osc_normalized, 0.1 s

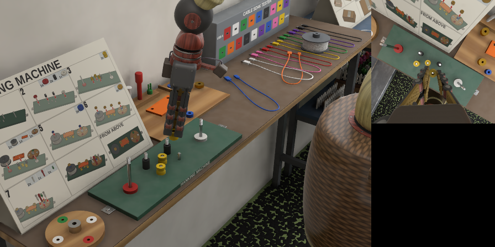R 465 234 108, 14 7 -99, 49 -87 1, 19. Base. Camera -178 1136 761, 48 -71 -51, -83 -56 0

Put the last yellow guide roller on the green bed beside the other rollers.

[0.001, 0.000, -0.016, 0.000, 0.004, 0.000, 1.00, 0.000, 0.000, 0.000]
